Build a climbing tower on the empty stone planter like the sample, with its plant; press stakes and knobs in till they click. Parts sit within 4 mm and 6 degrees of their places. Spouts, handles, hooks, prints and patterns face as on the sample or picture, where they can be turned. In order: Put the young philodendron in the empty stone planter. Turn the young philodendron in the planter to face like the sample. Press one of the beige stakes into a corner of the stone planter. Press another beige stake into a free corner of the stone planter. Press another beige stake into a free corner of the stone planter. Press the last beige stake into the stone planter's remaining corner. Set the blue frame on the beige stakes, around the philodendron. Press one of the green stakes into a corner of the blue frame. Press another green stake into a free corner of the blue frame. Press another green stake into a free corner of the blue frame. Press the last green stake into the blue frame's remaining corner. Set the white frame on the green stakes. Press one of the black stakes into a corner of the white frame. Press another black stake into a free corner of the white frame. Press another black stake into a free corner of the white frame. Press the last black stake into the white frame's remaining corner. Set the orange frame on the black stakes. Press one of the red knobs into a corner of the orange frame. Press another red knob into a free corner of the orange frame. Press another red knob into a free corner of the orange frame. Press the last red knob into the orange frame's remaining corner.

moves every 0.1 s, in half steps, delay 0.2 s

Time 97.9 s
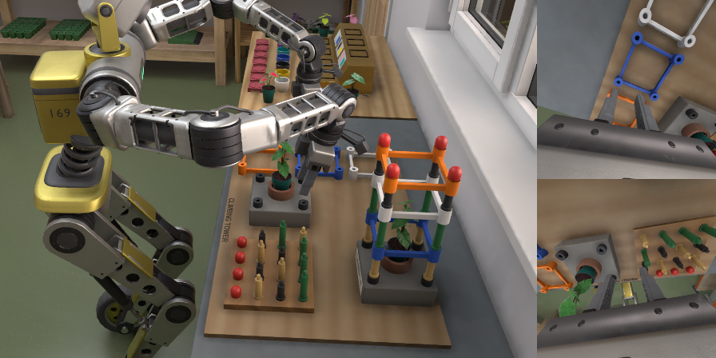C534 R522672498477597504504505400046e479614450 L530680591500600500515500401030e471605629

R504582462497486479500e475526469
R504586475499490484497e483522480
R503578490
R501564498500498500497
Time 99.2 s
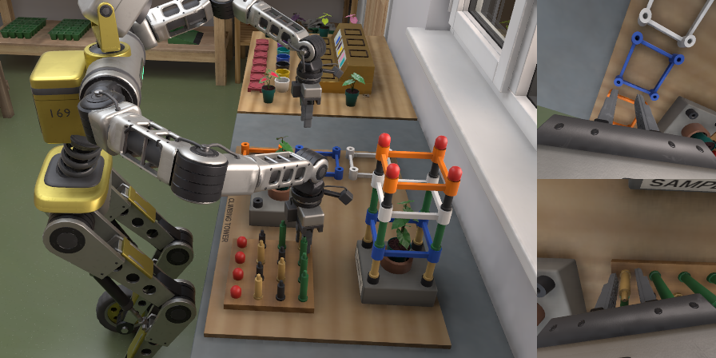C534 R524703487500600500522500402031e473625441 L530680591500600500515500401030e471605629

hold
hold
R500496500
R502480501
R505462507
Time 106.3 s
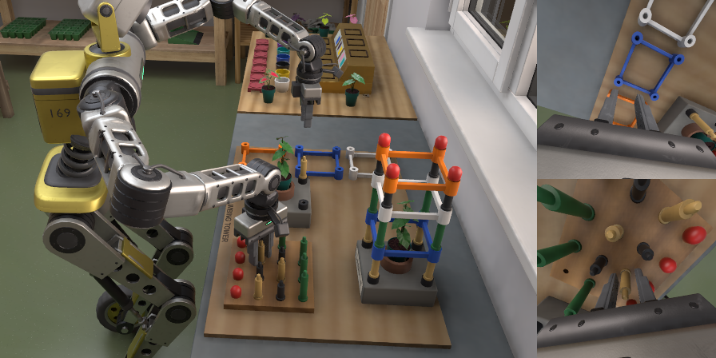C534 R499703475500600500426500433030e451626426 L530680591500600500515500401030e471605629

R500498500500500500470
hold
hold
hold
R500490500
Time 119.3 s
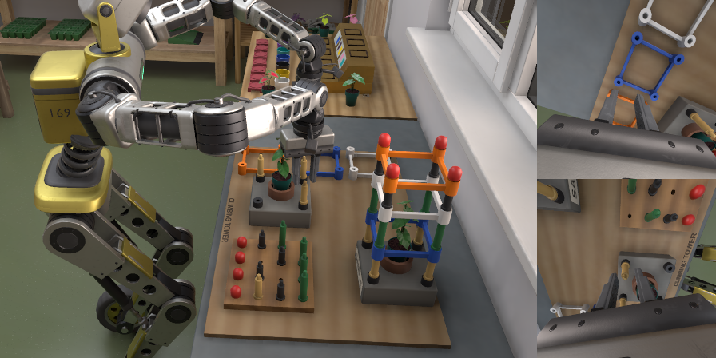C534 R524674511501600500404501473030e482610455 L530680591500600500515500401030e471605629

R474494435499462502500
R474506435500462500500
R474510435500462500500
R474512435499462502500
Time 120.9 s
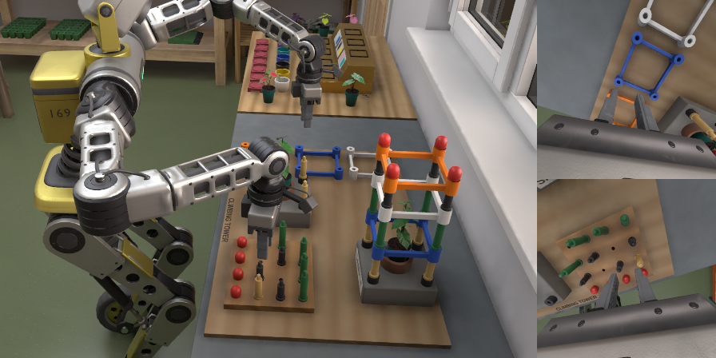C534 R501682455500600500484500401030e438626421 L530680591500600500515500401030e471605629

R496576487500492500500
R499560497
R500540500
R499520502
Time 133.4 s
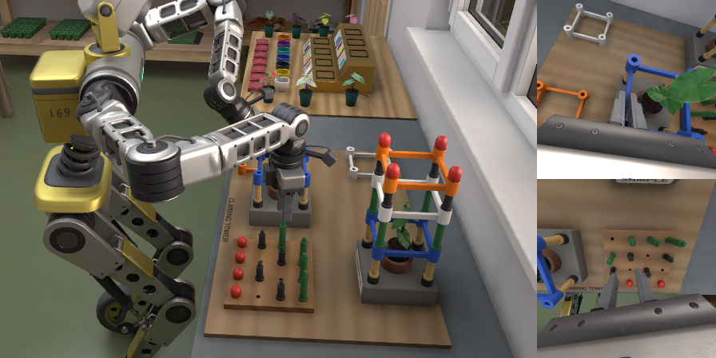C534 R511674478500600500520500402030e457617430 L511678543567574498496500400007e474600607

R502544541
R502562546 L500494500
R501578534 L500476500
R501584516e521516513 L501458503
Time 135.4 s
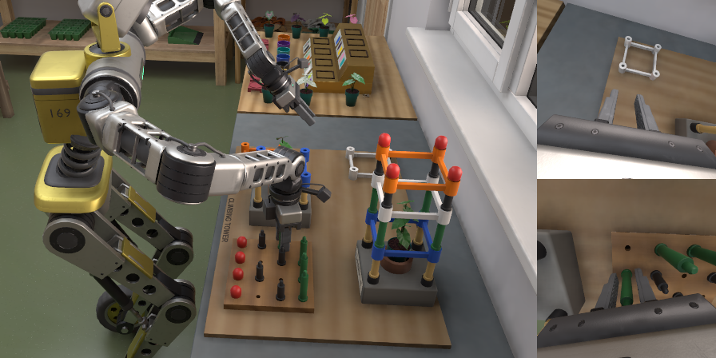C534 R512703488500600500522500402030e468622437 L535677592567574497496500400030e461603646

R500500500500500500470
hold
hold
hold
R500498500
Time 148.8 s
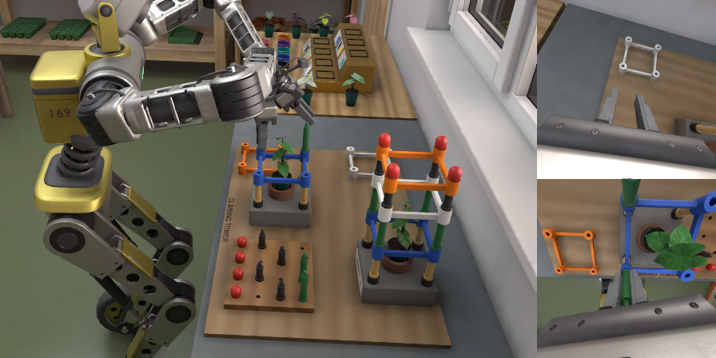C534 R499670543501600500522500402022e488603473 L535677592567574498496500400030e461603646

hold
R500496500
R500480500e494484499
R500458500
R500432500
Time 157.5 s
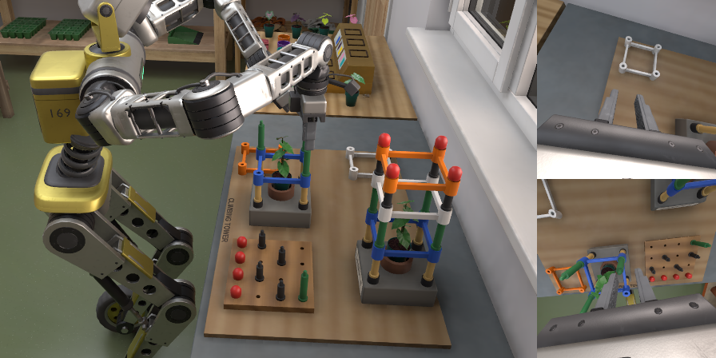C534 R525650510502600500507500400030e479602455 L535677592567574497496500400030e461603646

R496540402499512502500
R495544403499510502500e456528446
R496546402500510500500e455524452
R495548403500512500500
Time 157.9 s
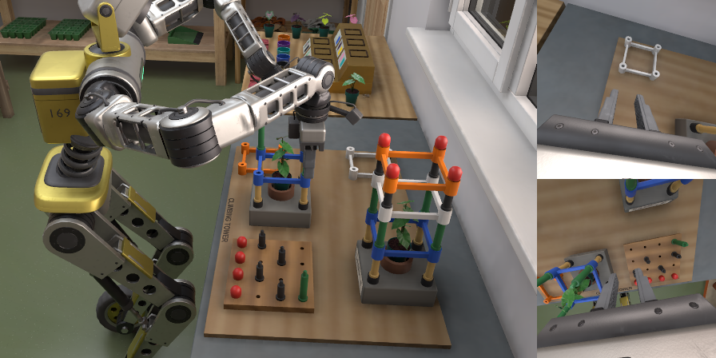C534 R524657488501600500498500400030e470608442 L535677592567574497496500400030e461603646

R496552406500512500500
R498556407499510502500
R497558409499510502500
R496564415500510500500
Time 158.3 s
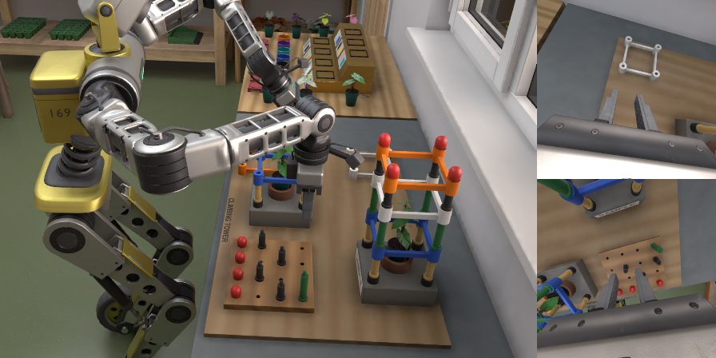C534 R522668467501600501490501401030e460614432 L535677592567574497496500400030e461603646

R496572424500508500500
R498582450498506499500
R501586476
R499582493
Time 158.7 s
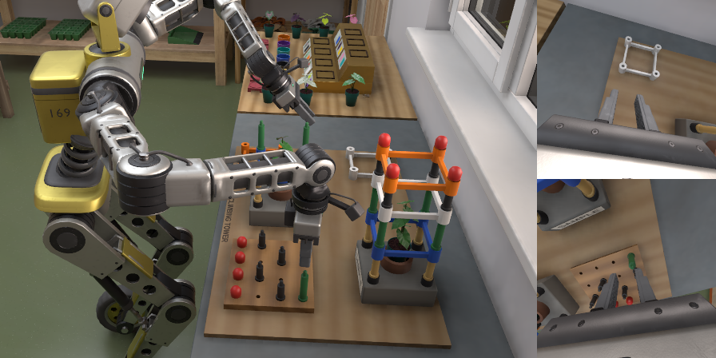C534 R522683450500600501483501401030e454621427 L534677592567574497496500400030e461603646

R501574498500500500500
R500558500e514506507
R499540502e512502506
R501518503
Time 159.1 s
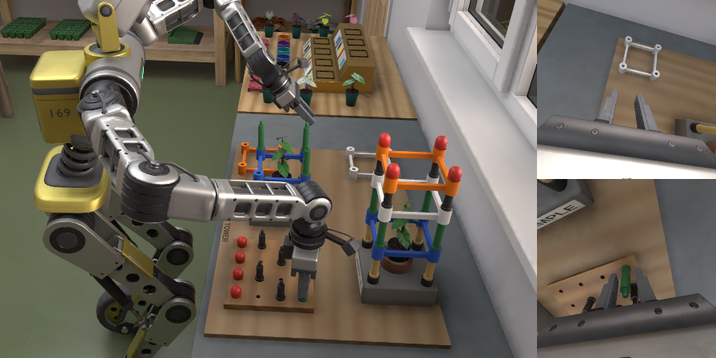C534 R522700448500600500483500402030e455625428 L535677592567574498496500400030e461603646

hold
hold
R500500500500500500470
hold
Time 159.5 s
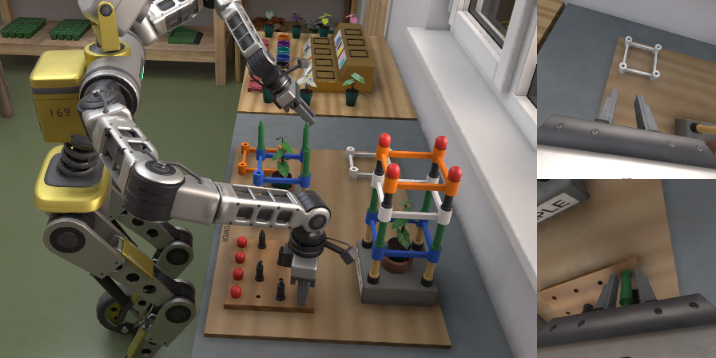C534 R522704448500600500483500402030e456625428 L535677592567574498496500400030e461603646

hold
hold
R500496500
R499480502
R497464505
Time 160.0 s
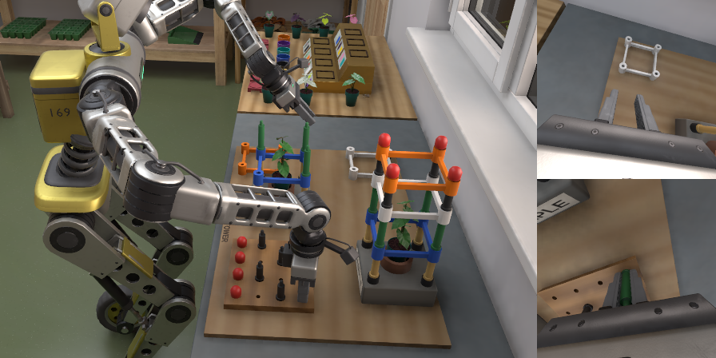C534 R522704448500600500483500402014e456625428 L535677592567574498496500400030e461603646

R490450529
R482444554
R474442570
R471444579
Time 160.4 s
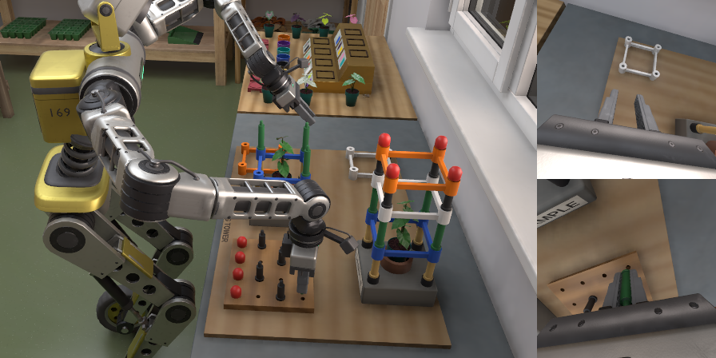C534 R521697451500600500483500402014e454624428 L535677592567574498496500400030e461603646

R468448585
R467452587e517480511
R468454589e523472516
R468454589
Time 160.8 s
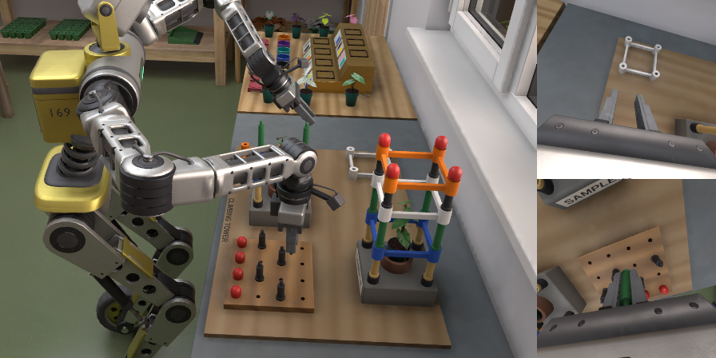C534 R515684468501600500483500402014e455621428 L535677592567574498496500400030e461603646

R466456588
R468456589
R468458589
R467462591e543464544
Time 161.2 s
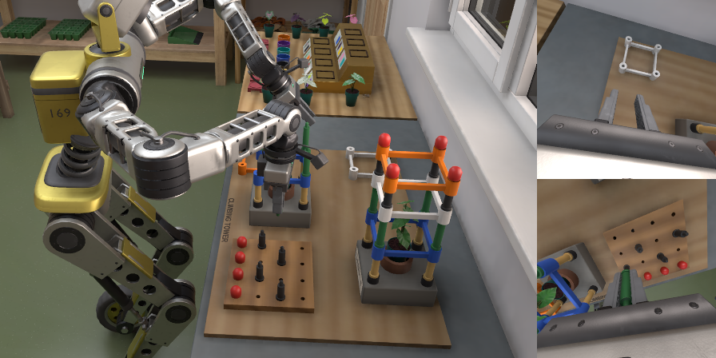C534 R508674487501600500483500402014e461615432 L535677592567574498496500400030e461603646

R467468587e541462548
R472476578e537466550
R480492557e528482537
R486506536
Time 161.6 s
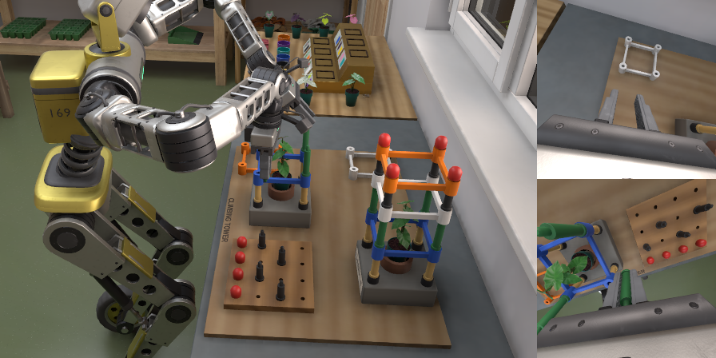C534 R501666507501600500483500402014e470608441 L535677592567574498496500400030e461603646

R494508517
hold
hold
hold
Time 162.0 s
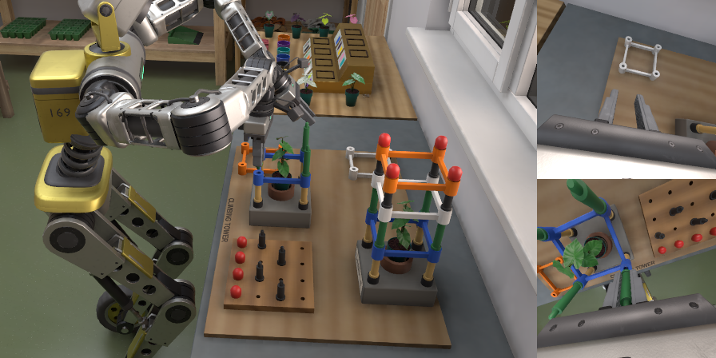C534 R497666516500600500483500402014e475605447 L535677592567574498496500400030e461603646

R501510498
R503518499
R503520499
R500518500
R500520500
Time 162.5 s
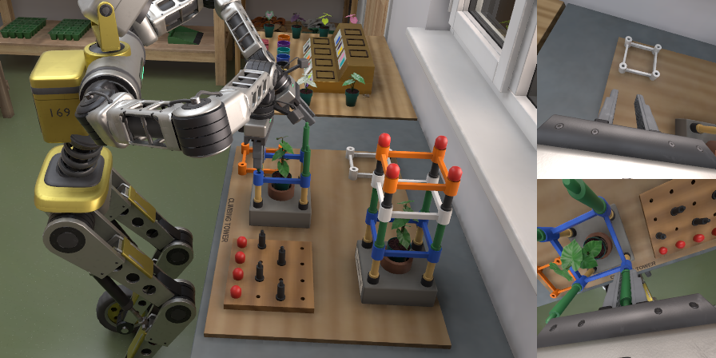C534 R498668515500600500483500402014e475606447 L535677592567574498496500400030e461603646

R500524500
R500526500
R501534498
R501536498
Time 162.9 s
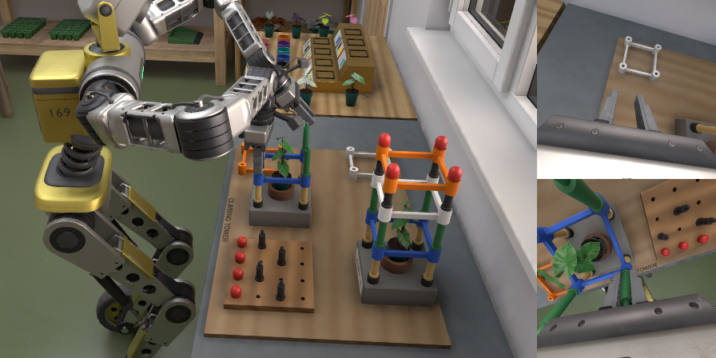C534 R498671516501600500483500402014e475608447 L534677592567574498496500400030e461603646

hold
hold
hold
R501520498 L521508499
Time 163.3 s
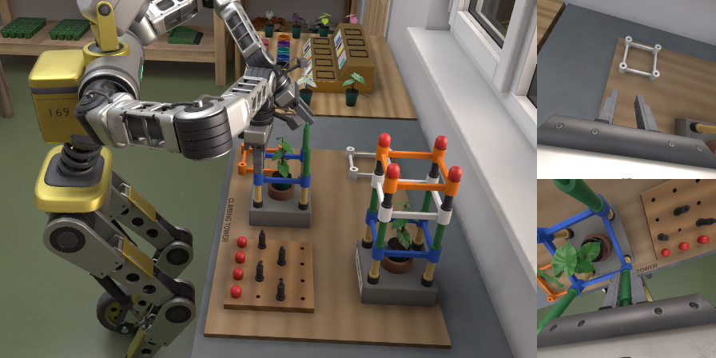C534 R498671516502600500483500402015e476608447 L534677592567574497496500400030e461603646

R501506498500500500500 L542518501
R501502498 L563528500e526534480
R501502498500500500516 L577532503e531546475
L588538504e533548465
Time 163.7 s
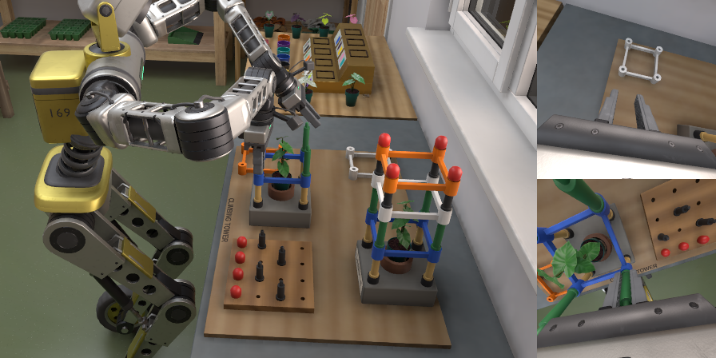C534 R498671516502600500483500402014e476608447 L540680592567574498497500400030e463605644

R500496500 L590540503
R500478500e496484503 L590540503
R500460500 L588538504500502500500
R500436500 L574532504
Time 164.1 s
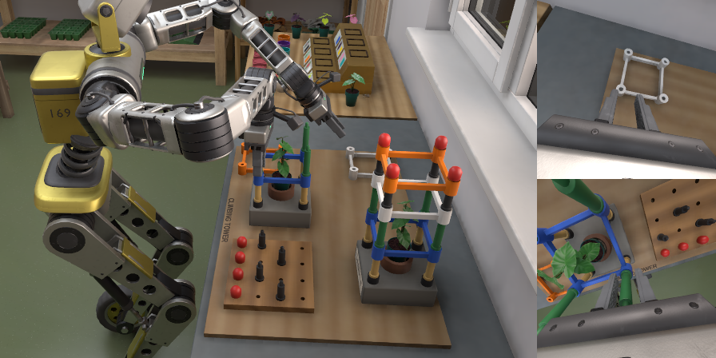C534 R498670515501600500483500402030e475608447 L559688593567574498497500400030e471615636

R501420498 L560526501
R502418487 L547520501
R503432472 L535514502
R504466453499500502500e472498472 L520508501
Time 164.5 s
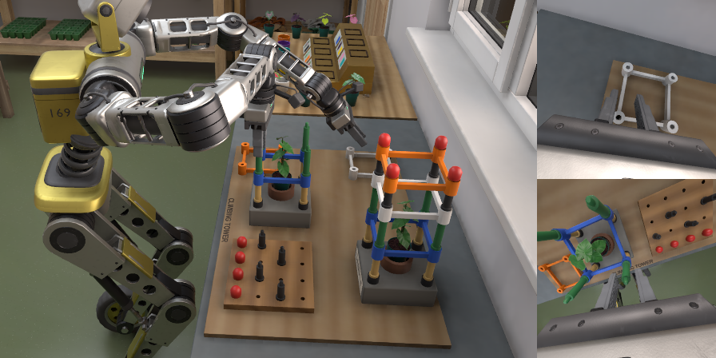C534 R498656515502600500483500401030e473603447 L574695593566575497496500400030e476627624

R503502437e464516457
R503536428e462536451
R505556424e458546450
R506566427499500502500e460548455
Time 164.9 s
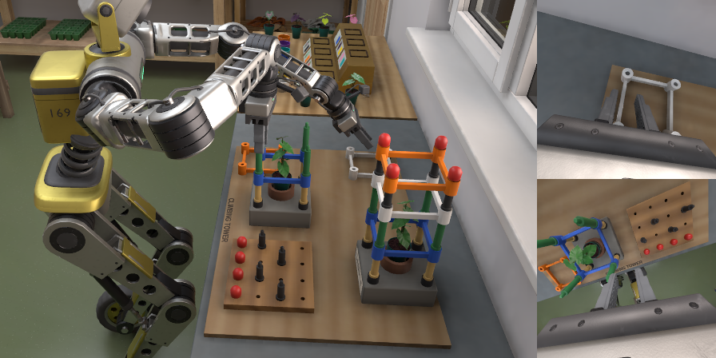C534 R499651504501600500483500402030e467603441 L578696593567575497496500400030e477632619

R505568428e456546458
R505566433
R504560439500500500500
R504546453
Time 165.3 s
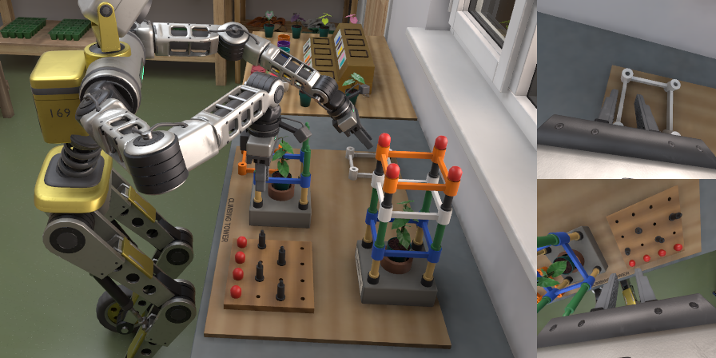C534 R500665488500600500483500402030e458613431 L578696593567574497496500400030e477632619

R503530468
R501514485
hold
hold
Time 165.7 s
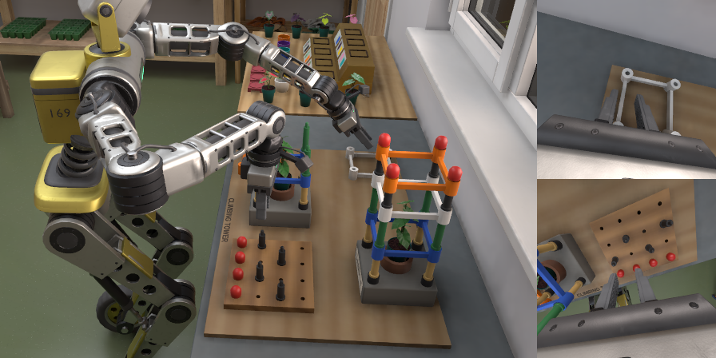C534 R500674478500600500483500401030e451619426 L578696593567574497496500400030e477632619

hold
L496514503
L493528505500498500500
L493536505
L495534502
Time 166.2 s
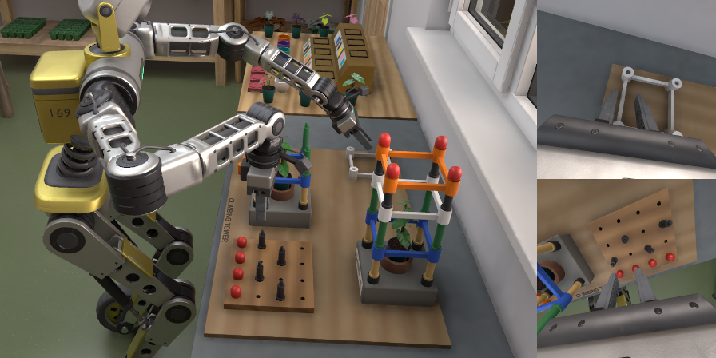C534 R500674478500600500483500402030e451620426 L577698594567575497496500400030e477632619

L497532501
L499526502
L500514500
hold
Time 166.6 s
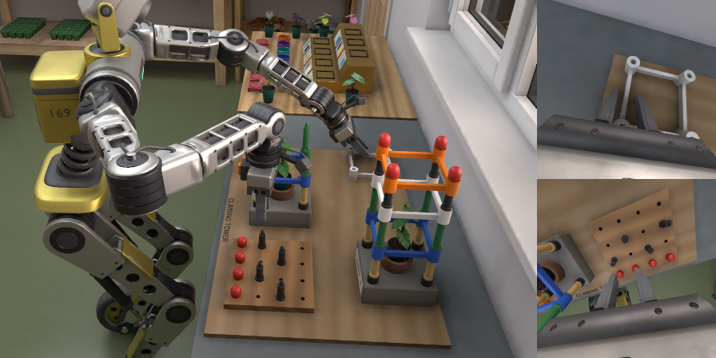C534 R500674478500600500483500402030e451620426 L576705594567574498497500400030e477636619

hold
L500500500500500500470
hold
hold
hold
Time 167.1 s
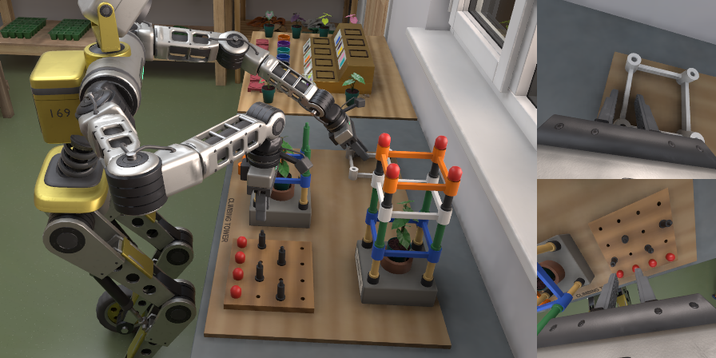C534 R500674478500600500483500402030e451620426 L576707594567574498497500400030e477637618

L500496500
L500480500
L500458500
L497440496
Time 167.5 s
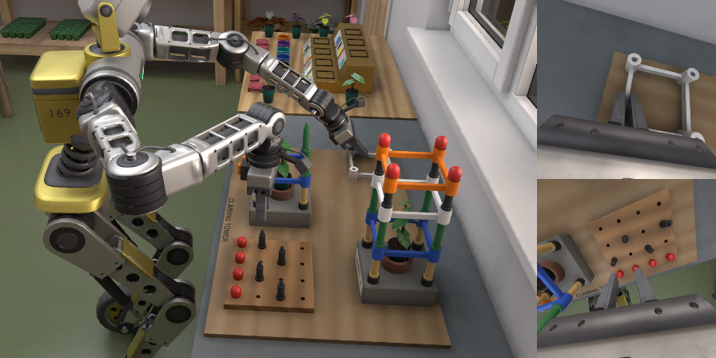C534 R500674478500600500483500402030e451620426 L576706594567575498496500400007e477637618

L494426490
L488412480
L482404469
L474406458
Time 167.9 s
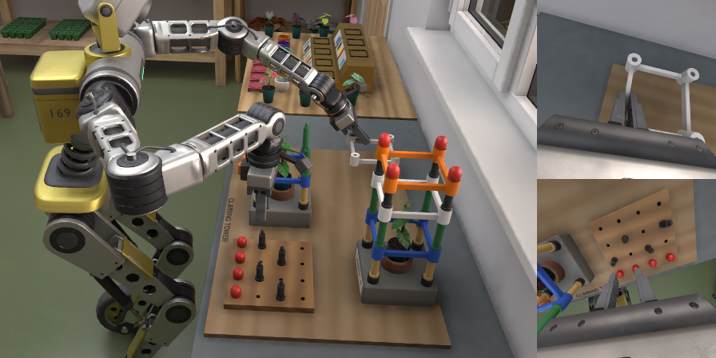C534 R500674478500600500483500402030e451620426 L575692593567574498497500400007e477629622

L467412450
L459420443
L450426439e486434493
L441432439
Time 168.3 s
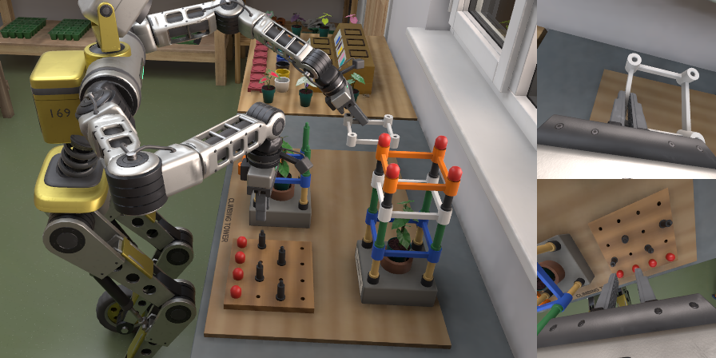C534 R500674478500600500483500402030e451620426 L569672583567574498497500400007e475614624

L436438441
L430446444
L422450445
L418454449
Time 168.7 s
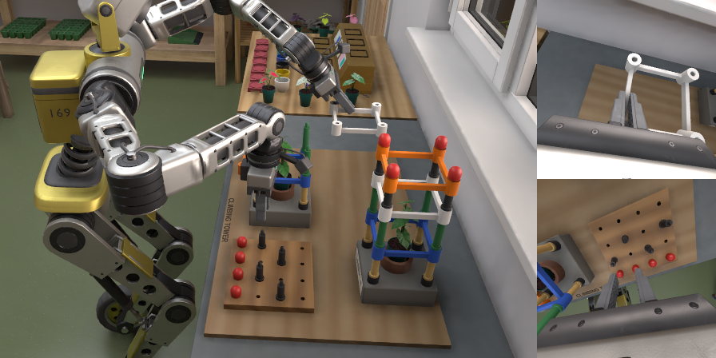C534 R500674478500600500483500402030e451620426 L556657570567574498497500400007e472601623

L415458450
L414462449
L412466449e477456479
L411474446e476458472
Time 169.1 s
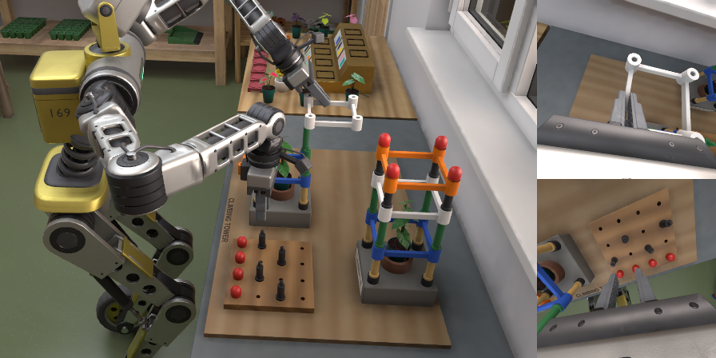C534 R500674478500600500483500402030e451620426 L537647559567574498496500400007e467590621

L414482445
L424500450
L440518459
L464530473
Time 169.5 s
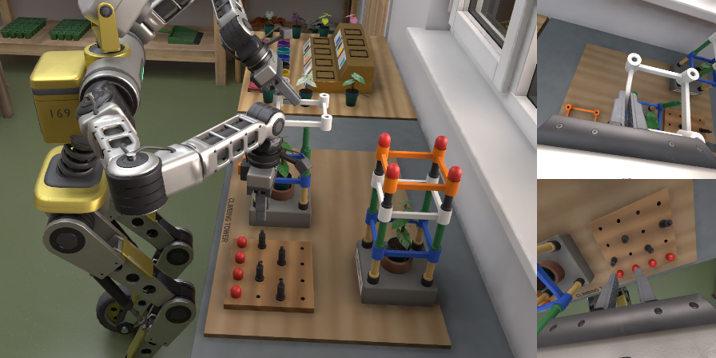C534 R500674478500600500483500402030e451620426 L518642547567574498497500400007e462581616

L484530487500502500500
L495520497
L500508500
hold
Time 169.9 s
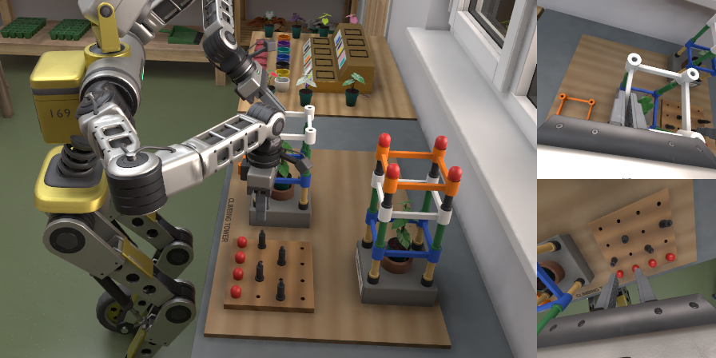C534 R500674478500600500483500402030e451620426 L511648542567574497496500400007e462581610

hold
L497506501
L495514502
L496518503
L499516502
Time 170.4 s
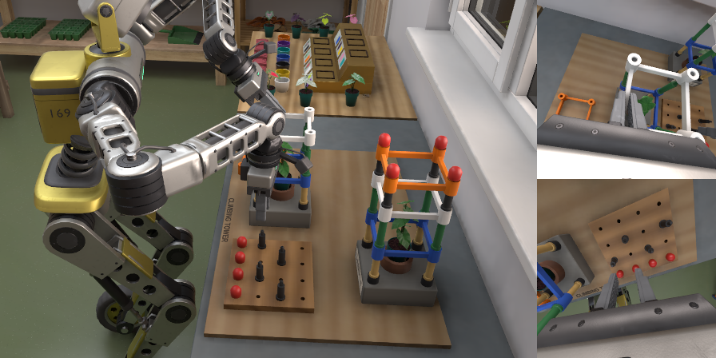C534 R500674478500600500483500402030e451620426 L511649543567574497496500400007e463581610

L500514500
L498514499
hold
L500504500
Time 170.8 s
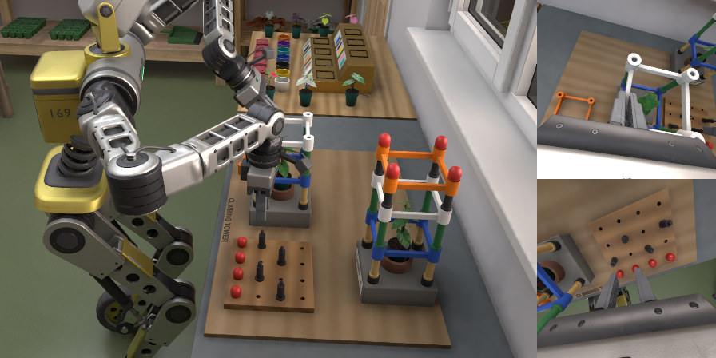C534 R500674478500600500483500402030e451620426 L511653543567574497496500400007e464583609

hold
hold
L500500500
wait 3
R501514507 L500502500500500500523
R500530518
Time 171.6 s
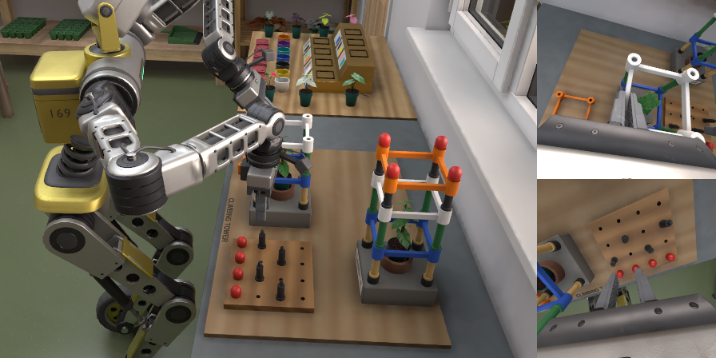C534 R500674478500600500483500402030e451620426 L510653543567574497496500400007e464583609

R502550528
R502564535 L502498501
R501576534 L501482503
R501578530 L498466508
